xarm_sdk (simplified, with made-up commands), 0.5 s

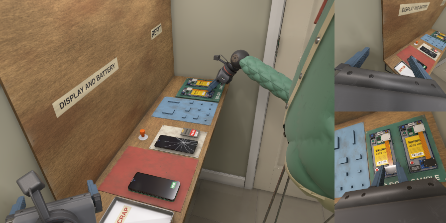R 513 -711 34, 64 6 -77, 9 -100 0, 30. L 534 234 283, 71 -59 -38, -67 -73 -13, 110. Base. Camera 192 428 665, 38 -75 -55, -91 -42 -6
right.set_servo_cartesian([513.2, -711.5, 33.9, -179.9, -39.8, 4.8])
right.set_gripper_position(235)
left.set_servo_cartesian([533.9, 234.5, 282.6, -161.1, -66.3, -59.9])
left.set_gripper_position(850)
base.move(0.0, 0.0, 0.0)

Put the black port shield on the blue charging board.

right.set_servo_cartesian([513.5, -711.3, 24.1, -180.0, -39.9, 4.9])
right.set_gripper_position(351)
left.set_servo_cartesian([534.0, 234.6, 282.6, -161.1, -66.3, -59.9])
base.move(0.0, 0.1, 0.0)
